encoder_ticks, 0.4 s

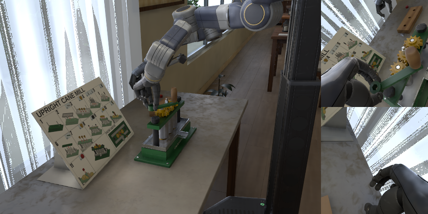R joints 53 61 -94 72 66 -41 -4, 587 -245 132, 0 0 -100, 91 42 0, 35, tips 15 22 124, 24 72 125, 6 72 126, -10 40 66, -22 39 60. L joints -32 82 107 104 -49 -99 -122, 436 217 223, -7 -5 -100, -68 73 1, 18, tips 15 -30 124, 24 -63 126, 6 -65 125, -10 -43 56, -22 -42 51. Torso joints 678. Base. Camera 241 1200 622, 15 -91 -37, -99 -15 -3
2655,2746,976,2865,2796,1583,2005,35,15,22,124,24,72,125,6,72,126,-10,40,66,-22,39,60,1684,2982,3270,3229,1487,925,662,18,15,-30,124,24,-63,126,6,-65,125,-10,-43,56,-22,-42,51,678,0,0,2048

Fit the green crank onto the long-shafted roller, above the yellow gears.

2656,2745,975,2865,2795,1584,2005,35,15,22,125,24,72,126,6,72,126,-10,40,66,-21,39,60,1679,3009,3226,3068,1432,914,715,3,18,-62,110,21,-46,120,5,-49,118,-10,-43,56,-21,-41,51,679,0,0,2048
